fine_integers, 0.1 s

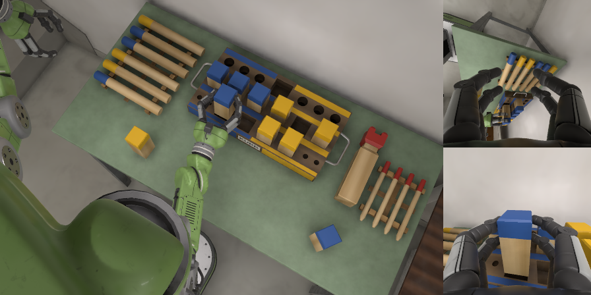R 526 -59 154, 99 16 0, 16 -99 0, 42, tips 18 -29 146, 18 30 146, -18 30 146, -18 -29 146. L 414 424 229, 24 -28 -93, 93 33 14, 52, tips 19 34 146, 18 -34 146, -18 -34 146, -18 34 146. Base. Camera 110 -306 1199, 26 17 -95, 50 -87 -2
52584,-5920,15430,-21362,-1661,-21367,4245,1824,-2876,14570,1842,2969,14604,-1842,2959,14611,-1842,-2892,14573,41385,42435,22873,16226,22422,-1208,5211,1868,3401,14626,1842,-3410,14646,-1842,-3394,14650,-1842,3402,14626,0,0,0

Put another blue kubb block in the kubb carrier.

52656,-5709,15003,-21525,-1620,-21338,2746,1829,-654,13770,1842,-331,13368,-1842,-351,13294,-1842,347,13330,41385,42437,22869,16230,22427,-1213,5192,1868,3383,14628,1842,-3495,14650,-1842,-3479,14654,-1842,3405,14632,5,7,2
